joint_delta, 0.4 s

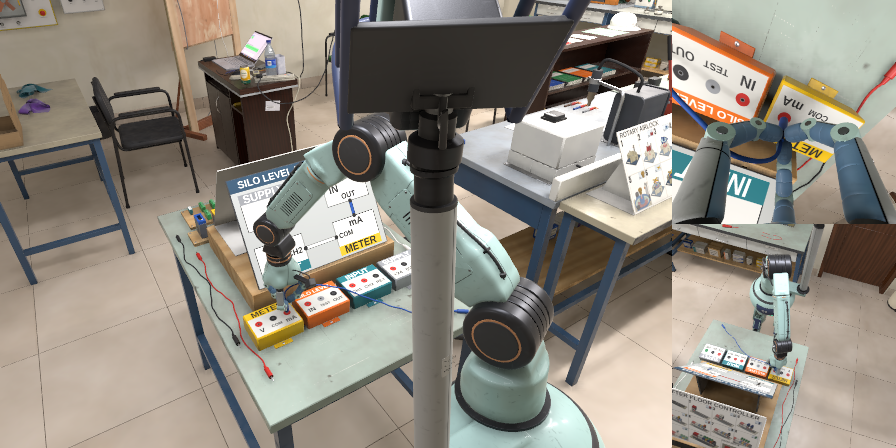R joints -22 38 97 -11 37 -54, 487 189 81, 5 -5 -100, 9 100 -4, 5, tips 0 -11 133, 8 5 133, -10 6 133. Torso joints 290. Base. Camera -372 534 907, 73 -42 -54, -52 -86 -2

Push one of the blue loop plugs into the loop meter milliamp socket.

R500507499499495502495t500506497i492496496m506496496 B500500500
